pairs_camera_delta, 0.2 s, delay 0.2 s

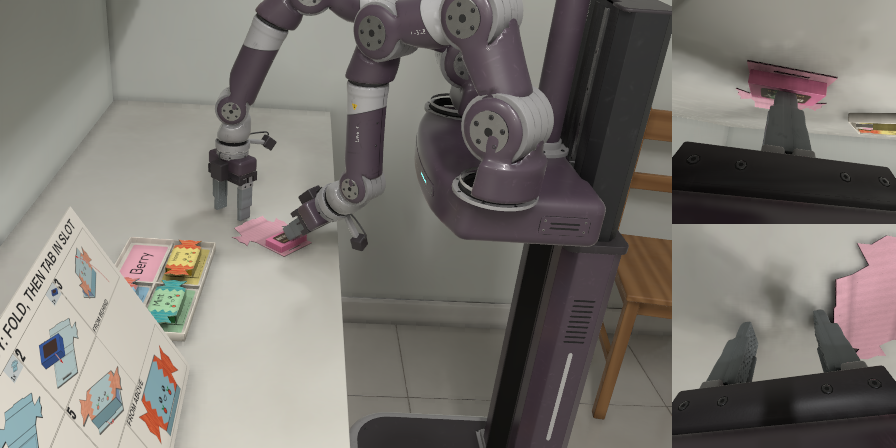R -218 -33 1536, -8 89 46, 76 35 -54, 59. L -86 14 1436, -59 38 71, -64 32 -70, 0. Base. Camera 712, 7 -89 -46

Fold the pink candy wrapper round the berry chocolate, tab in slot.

R: position x=+3 y=+6 z=+1 | L: position x=+0 y=+8 z=+3 rotation rx=-0.4 ry=+0.2 rz=-0.4 | base forward=+0 left=+0 turn_left=+0.0
